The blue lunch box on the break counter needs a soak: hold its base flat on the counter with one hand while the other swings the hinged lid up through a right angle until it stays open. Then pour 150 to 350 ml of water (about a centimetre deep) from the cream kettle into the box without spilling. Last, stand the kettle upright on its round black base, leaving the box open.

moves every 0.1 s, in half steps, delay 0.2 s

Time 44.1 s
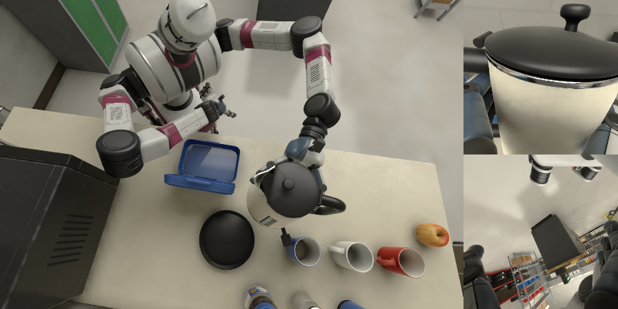C570 R488706389516570569424464554126t500410635i523589637m500589637r477589637e429630296 L532627266456518412411503545126t500586638i523444647m500441646r477439646e557633394

L444518451499508499500
L440524455500508500500
L441528457500508500500
L444528460499510499500
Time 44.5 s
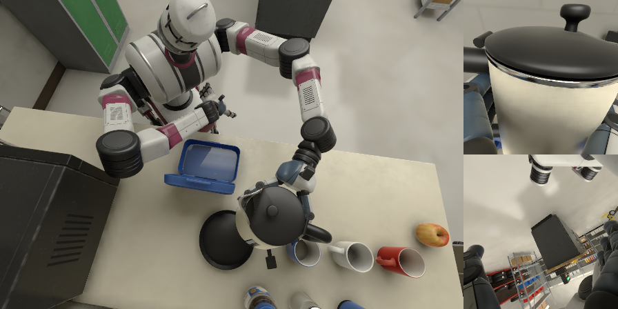C570 R488706389516570569424464554126t500410635i523589637m500589637r477589637e429631296 L521631254449518416415503552126t500586638i523444647m500441646r477439646e547638380

L445528464499508499500
L451532474500508500500
L455532481500508500500
L462532489499506499500
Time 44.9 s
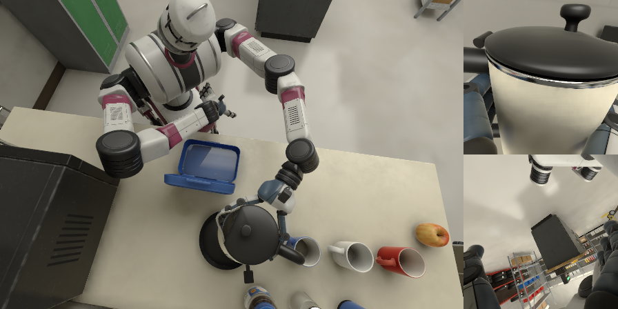C570 R488706389516570569424464554126t500410635i523589637m500589637r477589637e429631296 L511638246444518419418503558126t500586638i523444647m500441646r477439646e538643372

L466526493499506499500
L478518496
L486510499500502500500t500465513
L494502503
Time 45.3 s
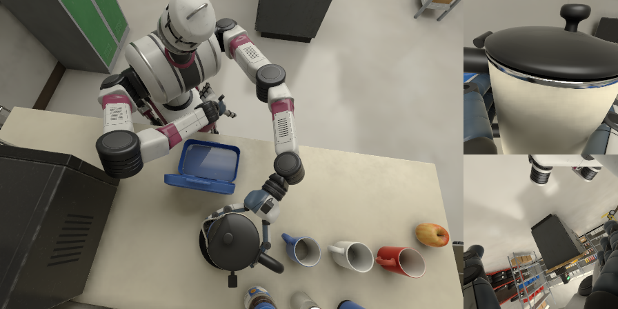C570 R488706389516570569424464554126t500410635i523589637m500589637r477589637e429631296 L501646243439517423422503562126t500586638i523444647m500441646r477439646e531648366

hold
L499496501
hold
hold
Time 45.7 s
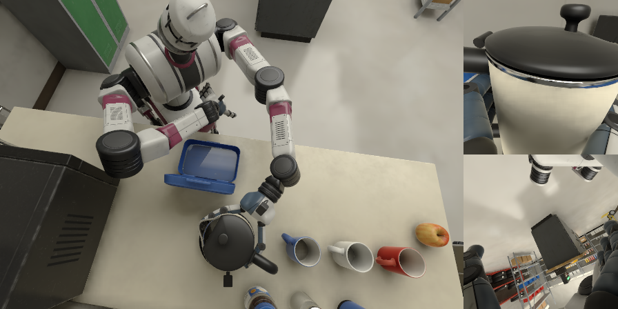C570 R488706389516570569424464554126t500410635i523589637m500589637r477589637e429631296 L500647243439517423422502563126t500586638i523444647m500441646r477439646e532649367

L500500503
L499508501
L499518501500500500500
L499520501
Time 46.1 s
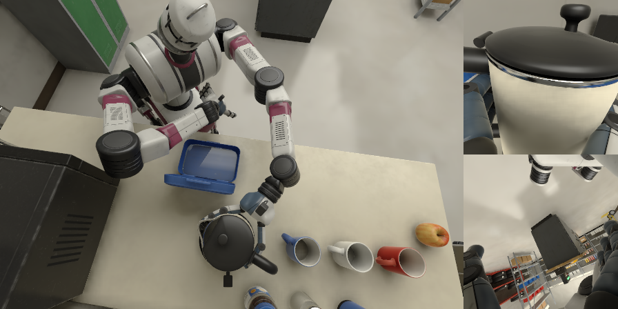C570 R488706389516570569424464554126t500410635i523589637m500589637r477589637e429631296 L500647243439517423422503563126t500586638i523444647m500441646r477439646e531649366

L500518503499500501500
L497514503
L499514501
L499510501
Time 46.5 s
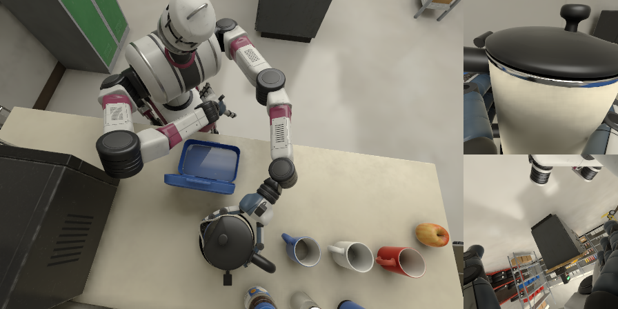C570 R488706389516570569424464554126t500410635i523589637m500589637r477589637e429631296 L500653243438516423422502563126t500586638i523444647m500441646r477439646e534653367

L500508503
L500506503
L499508501t500466513m500532500r500534500
hold
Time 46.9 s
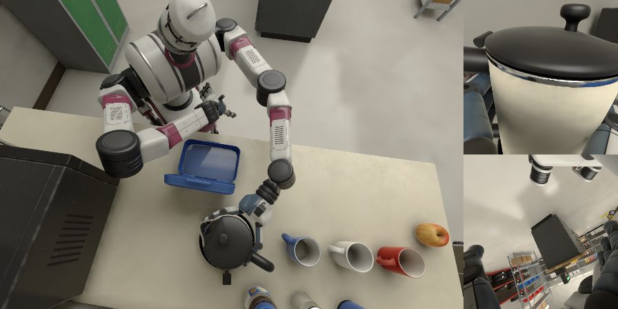C570 R488706389516570569424464554126t500410635i523589637m500589637r477589637e429631296 L500655243438516423422501563126t500586638i523444647m500441646r477439646e534654367

hold
hold
hold
hold
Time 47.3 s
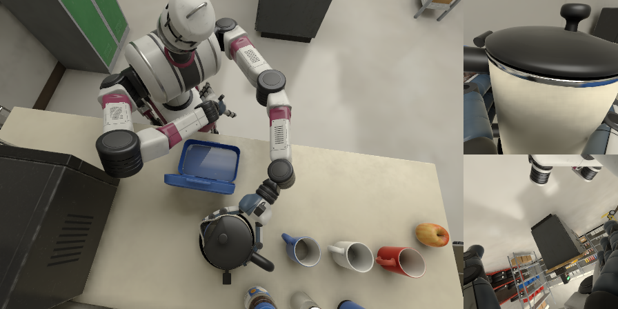C570 R488706389516570569424464554126t500410635i523589637m500589637r477589637e429631296 L500655243438516423422501563126t500587638i523444647m500441646r477439646e534654367

L497508503t500484508i500515501m500516501r500517502
L496506504t500499500i500500501m500500501r500500501
L493506504t500501500i500499500m500499500r500499500
L493504504t500503500i500498500m500498500r500498500
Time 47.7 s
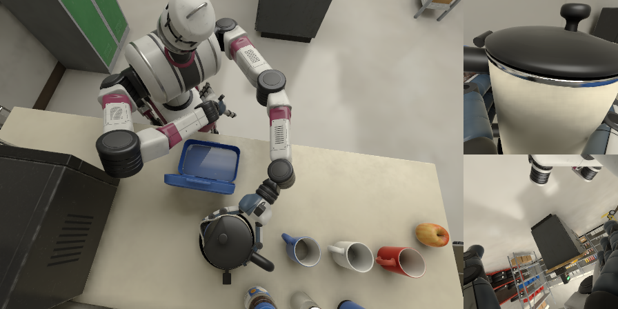C570 R488706389516570569424464554126t500410635i523589637m500589637r477589637e429631296 L500655243438516423422501563126t500587638i523443647m500440646r477438646e535653367

L493502504500502500500t500504499i500498500m500498500r500498500
L494500503t500502499i500490500m500490500r500491500
L498500504504500499500t500504496i500478495m500484497r500485497
L501496507510498499500t500506494i500476492m500478492r500481493
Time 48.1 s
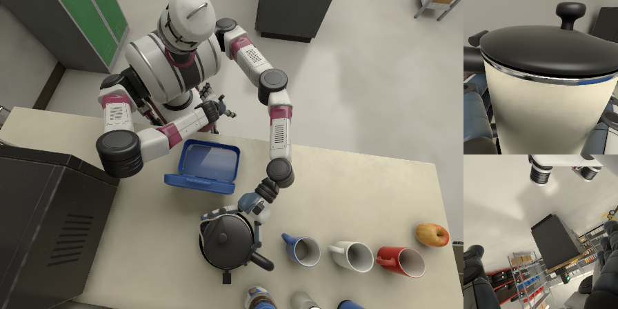C570 R488706389516570569424464554126t500410635i523589637m500589637r477589637e429631296 L499655244438516423423502563126t500592635i523437646m500434646r477432645e535653368

L505492512514496498500t500502497i500486494m500487494r500489495
L508490514518496499500t500497502i500496497m500495497r500496497
L509490516520496498500t500493505
L509490516520498498500t500492506i500501500
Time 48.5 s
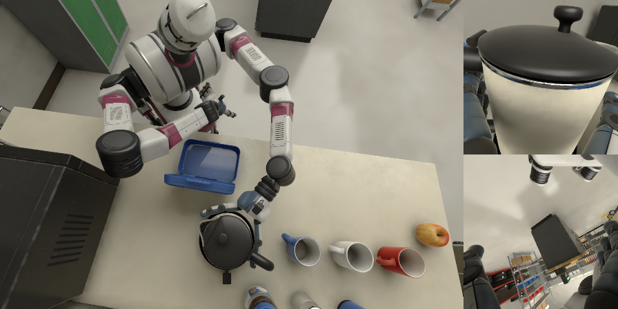C570 R488706389516570569424464554126t500410635i523589637m500589637r477589637e429631296 L499654246439523424421497562126t500595632i523414640m500414640r477415640e537648370

L509490516518498499500
L512488516518498499500
L520484519513498499500
L527478524506500497500
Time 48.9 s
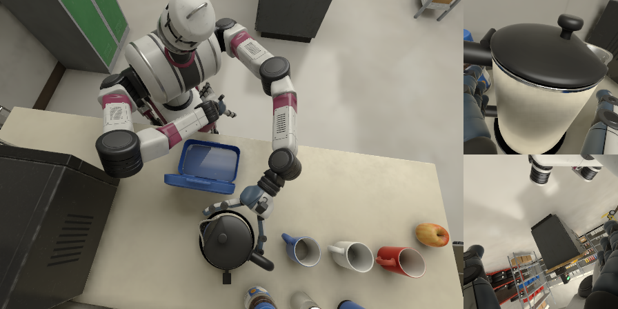C570 R488706389516570569424464554126t500410635i523589637m500589637r477589637e429631296 L501653249441532426420490560126t500588637i523415640m500415640r477415640e536642371

L531468531497502494500
L533456535489506491500e537482534
L534444542488508490500e538482535
L535438547489506491500
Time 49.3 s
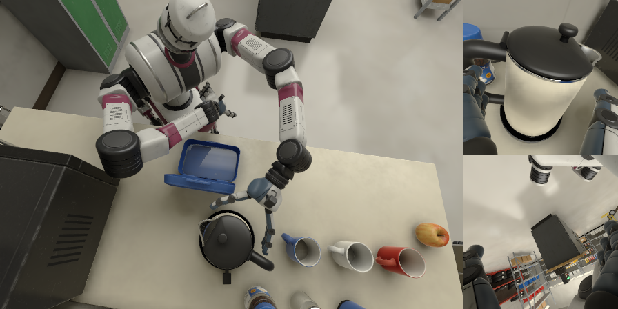C570 R488706389516570569424464554126t500410635i523589637m500589637r477589637e429631296 L506648254442537428420489559126t500586639i523415640m500415640r477415640e540637375

L538436550493504493500
L538436550
L532446541500502500500
L523464528
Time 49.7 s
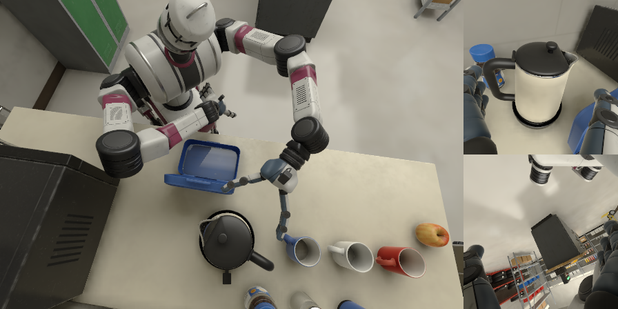C570 R488706389516570569424464554126t500410635i523589637m500589637r477589637e429631296 L515634265441535427422499562126t500586639i523415640m500415640r477415640e549630386

L514482515
hold
hold
hold
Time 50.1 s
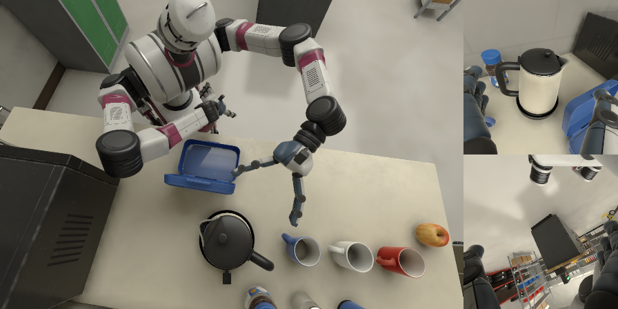C570 R488706389516570569424464554126t500410635i523589637m500589637r477589637e429631296 L519627270441535427422499563126t500586639i523415640m500415640r477415640e550627389

hold
hold
hold
L500502497
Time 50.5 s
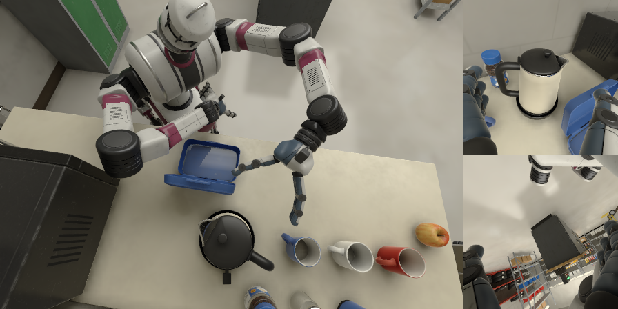C570 R488706389516570569424464554126t500410635i523589637m500589637r477589637e429631296 L519627270441535427422499563126t500586639i523415640m500415640r477415640e550627389

hold
hold
hold
hold
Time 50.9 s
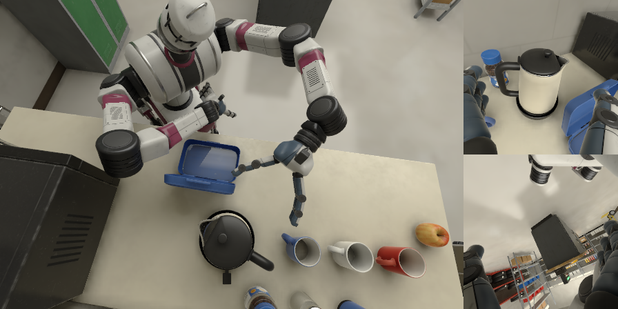C570 R488706389516570569424464554126t500410635i523589637m500589637r477589637e429631296 L519627270441535428422499563126t500586639i523415640m500415640r477415640e550628389

hold
hold
hold
hold
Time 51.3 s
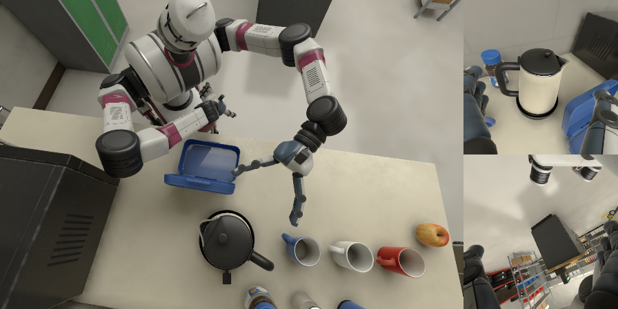C570 R488706389516570569424464554126t500410635i523589637m500589637r477589637e429631296 L519627270441535428422499563126t500586639i523415640m500415640r477415640e550628389

hold
hold
hold
hold
